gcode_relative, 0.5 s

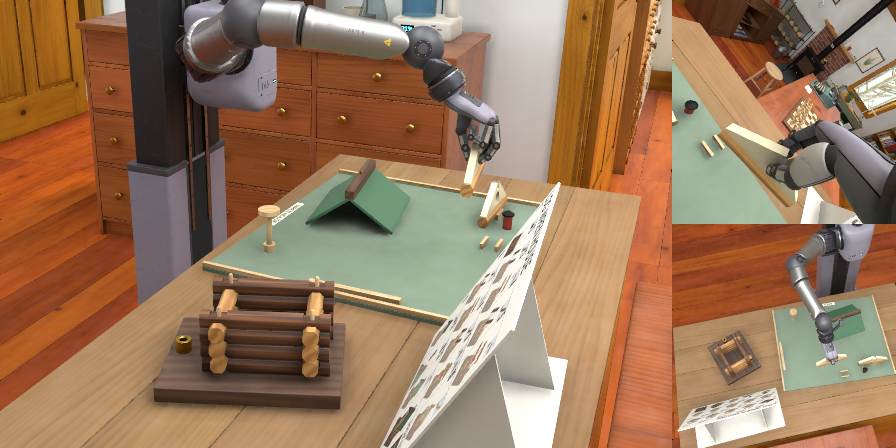R 642 -270 200, 1 0 -100, 100 9 1, 8, tips 13 29 104, 20 49 105, 6 49 106, -9 35 47. Base. Camera 933 -1645 643, -34 86 -38, 93 37 2

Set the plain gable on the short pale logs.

G91 G1 X-11.0 Y-27.7 Z0.2 A-0.3 B0.1 C1.5 S0.0
